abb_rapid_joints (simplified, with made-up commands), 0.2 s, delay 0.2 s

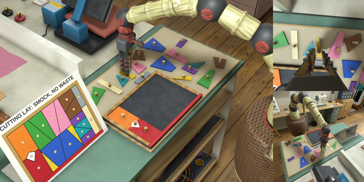R joints -13 44 19 56 0 61 2, 769 178 73, -1 0 -100, 20 -98 0, 25. Torso joints 243. Base. Camera -300 1231 1354, 50 -52 -69, -73 -69 -1
MoveAbsJ [-13.5,43.9,19.0,56.1,0.3,61.1,1.8], v10, fine, tool0;
g_MoveTo 24.5;
Set_torso [243.3];
Set_base [0.0,0.0,0.0];

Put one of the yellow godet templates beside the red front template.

MoveAbsJ [-13.3,44.1,19.1,56.0,-0.1,60.7,2.3], v10, fine, tool0;
Set_base [0.1,0.2,0.0];
